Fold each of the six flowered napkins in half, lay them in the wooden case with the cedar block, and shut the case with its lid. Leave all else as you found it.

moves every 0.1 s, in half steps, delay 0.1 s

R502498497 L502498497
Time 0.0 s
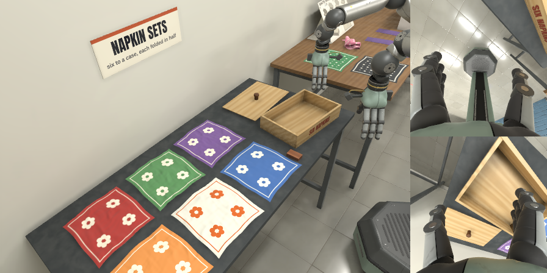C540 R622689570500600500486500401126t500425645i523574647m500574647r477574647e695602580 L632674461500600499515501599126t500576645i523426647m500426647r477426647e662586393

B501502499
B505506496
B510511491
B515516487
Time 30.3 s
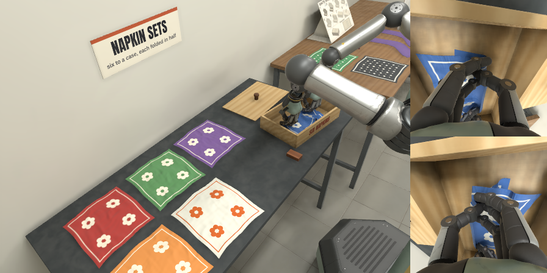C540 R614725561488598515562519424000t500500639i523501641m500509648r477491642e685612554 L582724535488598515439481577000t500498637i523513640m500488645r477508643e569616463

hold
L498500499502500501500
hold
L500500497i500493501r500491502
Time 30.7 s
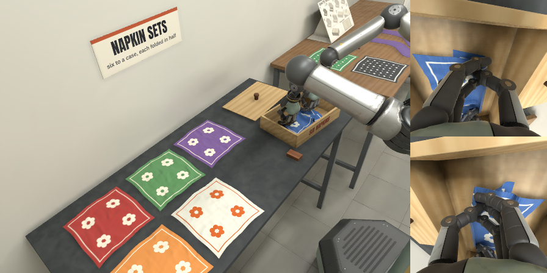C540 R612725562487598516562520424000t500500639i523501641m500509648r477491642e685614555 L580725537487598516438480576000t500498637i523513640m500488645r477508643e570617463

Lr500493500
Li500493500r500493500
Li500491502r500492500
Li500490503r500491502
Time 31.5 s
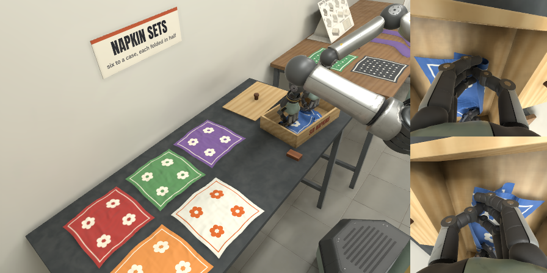C540 R613725563487598516562521424000t500500639i523501641m500509648r477489641e685614555 L580725536487598516438479576000t500497637i523495644m500487645r477490645e569617463

Li500489502r500494501
Li500492501
hold
hold
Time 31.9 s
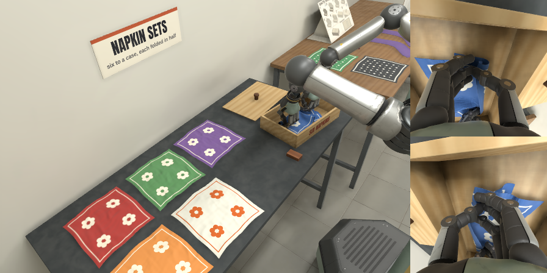C540 R612725563487598516562521424000t500500639i523501641m500509648r477488641e685614555 L580725536487598516438479576000t500497637i523482646m500487645r477481647e569617463

Ri500510505r500507501
Ri500513505
Ri500513504r500507501
Rt500512493i500511502r500509502
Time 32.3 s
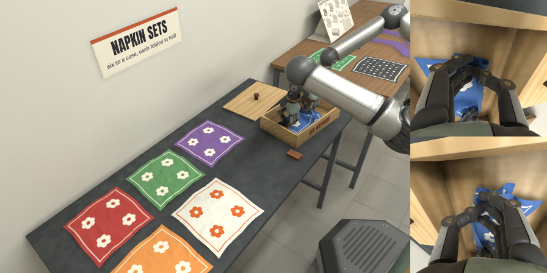C540 R612725563487598516562521424000t500501639i523510645m500509648r477494641e685614555 L580725536487598516438479576000t500497637i523481647m500487645r477481647e569617463

Rr500509502
Rr500510503
Rr500511503
Rm500481491r500511502
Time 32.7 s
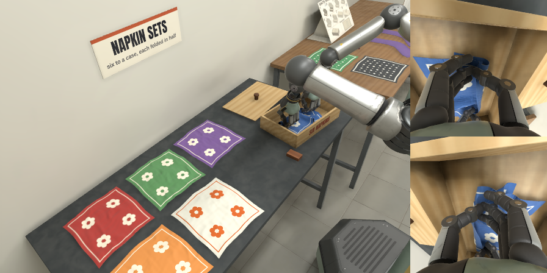C540 R612725563487598516562521424000t500501639i523519647m500509648r477504644e685614555 L580725536487598516438479576000t500497637i523481647m500487645r477481647e569617463

Rr500511502
Rr500511502
hold
hold
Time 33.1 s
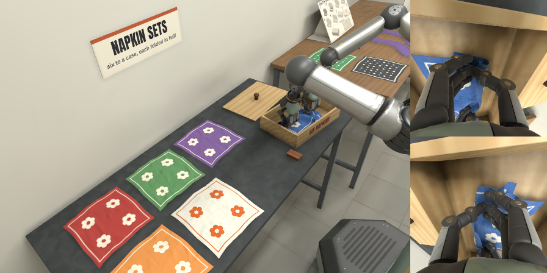C540 R612725563487598516562521424000t500502639i523519647m500510648r477514646e685614555 L580725536487598516438479576000t500497637i523481647m500487645r477481647e569617463

hold
hold
R503488495 L504486498
R506474492498500499500 L506472495498500499500e506484499
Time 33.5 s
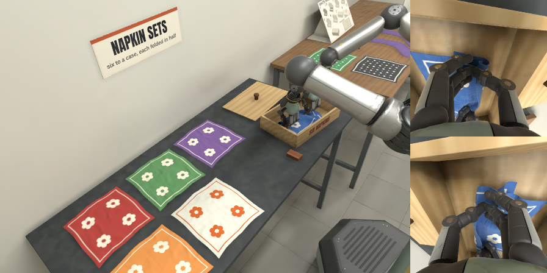C540 R613725563487598516562520424000t500503638i523519647m500510648r477518646e685614555 L580725536487598516438479576000t500497637i523481647m500487645r477481647e569617463

R510456490495500497500 L511456488495500497500e506474495
R513446485493500495500 L514446483493500495500e505468489
R517440480493500495500 L515442481493500495500e505468486
R518440478495500494500 L516440477493500495500e506466485
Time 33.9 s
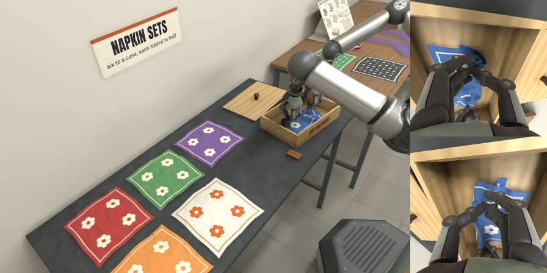C540 R615716560489599513562516423000t500503638i523519647m500510648r477519647e687609554 L582716534489599513438483577000t500497637i523481647m500487645r477481647e570611461

R520440478495500494500 L519440477493500493500
R521442473492500494500 L520442475493500493500
R525446471492502494500 L523446470492500494500
R526448469493502493500 L526448467492500494500
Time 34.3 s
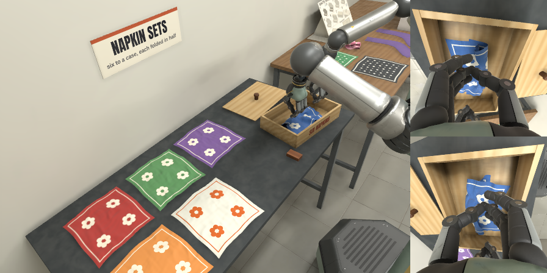C540 R619703555494600508563510423000t500503638i523519647m500510648r477519647e692602553 L586703529494600508437490577000t500495636i523481647m500487646r477481647e571604457

R530456467493500493500 L528456463492500494500
R531464463490498493500 L529464462490500493500
R526476469492500494500 L525476468492500494500
R520486478493500495500 L519486477495500497500
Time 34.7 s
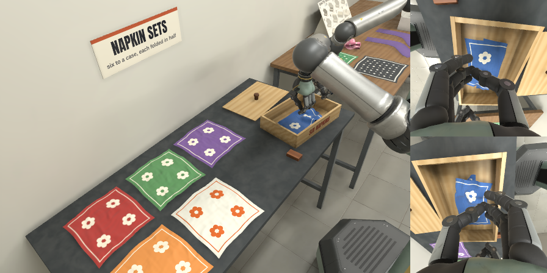C540 R624695548498600503563503422000t500503638i523519647m500510648r477519647e696596552 L591695522498600503437497578000t500495636i523481647m500487646r477481647e571599452

R511494488 L509494487
L503498495498500499500
hold
hold
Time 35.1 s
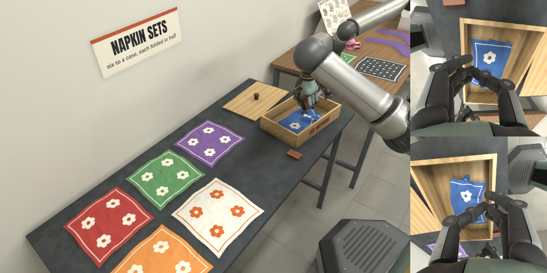C540 R627693545500600500563500422000t500503638i523519647m500510648r477519647e698596552 L594693519500600500437500578000t500495636i523481647m500487646r477481647e571598451

R500502500500502500500t500490504i500494500m500500498r500494500 L498500499t500513507i500504500m500498501r500504500
R496504502500504500500t500478506i500498500m500508499r500498500 L496504502t500526509i500501500m500494501r500501500
R492506504500506500500t500475506i500502500m500511499r500502500 L494508505t500528508i500496500m500491501r500496500
R488510506500506500500t500477504i500507500m500513500r500508500 L491510509t500524504i500492500m500489500r500491500
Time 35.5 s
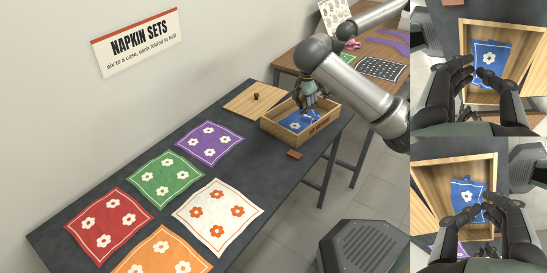C540 R626694546500600500561500421004t500492642i523516647m500514647r477516647e697596552 L593694520500600500437500578008t500509642i523482647m500483646r477482647e571598451

R486514510500508500500t500483502i500510500m500512500r500510500 L489512509t500518502i500489500m500489500r500489500
R484516509500510500500t500486501i500511500m500511500r500511500 L488516511t500515501i500488500m500489500r500488500
R484518509500510500500t500487501i500512500m500511499r500511500 L488520514t500513500i500488500m500488500r500488500
R484520509500510500500t500488501i500512500m500511500r500512500 L488520514500500500500t500513500i500488500m500488500r500488500
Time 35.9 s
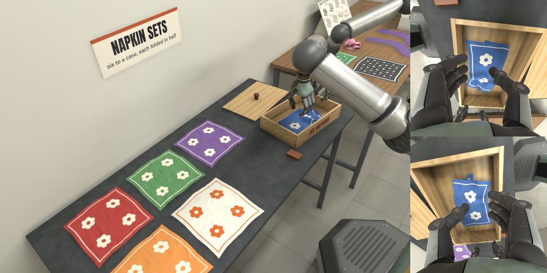C540 R623697548500600499556499417039t500471645i523527647m500528647r477528647e694599552 L590698522500600500437500578043t500531645i523470647m500470647r477470647e571600453

R487522508500512500500t500488500i500512500m500511500r500512500 L490522510t500513500i500488500m500488500r500488500
R488522506500512500500t500487500i500512500m500512500r500512500e480514498 L491522506t500513500i500488500m500488500r500488500
R492524504500510500500t500487500i500512500m500512500r500512500 L495522504500500500500t500513500i500488500m500488500r500489500
R493522503500508500500t500487500i500512500m500512500r500512500 L498522503t500513500i500489500m500488500r500489500
